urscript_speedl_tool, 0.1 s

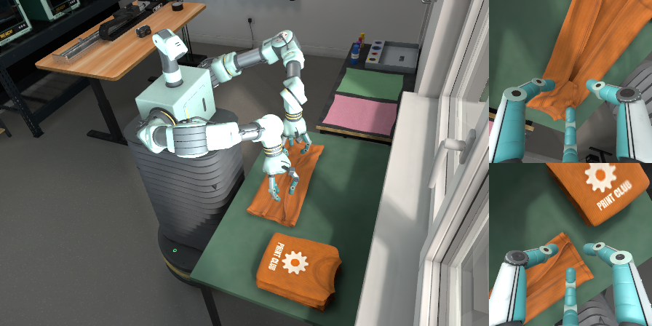R 48 932 839, 13 94 -30, -99 13 -3, 44, tips 0 -30 146, 26 15 147, -26 15 147. L 110 931 1060, 1 100 -1, -80 0 -59, 55, tips 0 36 146, 31 -18 146, -31 -18 147. Base. Camera 1094, -6 68 73, 100 9 0

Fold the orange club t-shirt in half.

speedl(in_tool([0.024, -0.007, 0.026, -0.01, -0.03, 0.00]), a=5) # right
rq_move(174) # right
set_thumb([0.000, 0.000, 0.000]) # right
set_index([0.000, 0.000, 0.000]) # right
set_middle([0.000, 0.000, 0.000]) # right
speedl(in_tool([0.031, 0.010, 0.010, 0.01, -0.03, 0.00]), a=5) # left
rq_move(156) # left
set_thumb([0.000, 0.000, 0.000]) # left
set_index([0.000, 0.000, 0.000]) # left
set_middle([0.000, 0.000, 0.000]) # left
set_base([0.105, -0.085, 0.00])
